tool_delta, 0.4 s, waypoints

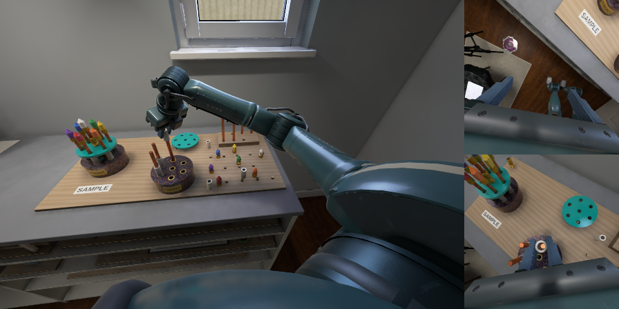R -231 296 465, -44 85 30, 57 1 82, 19. L -542 194 95, 0 100 0, 85 0 53, 110. Base. Head -32 40. Camera 490, 0 65 76, 100 0 0

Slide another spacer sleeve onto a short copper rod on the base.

R467500552500500500494 B500500500
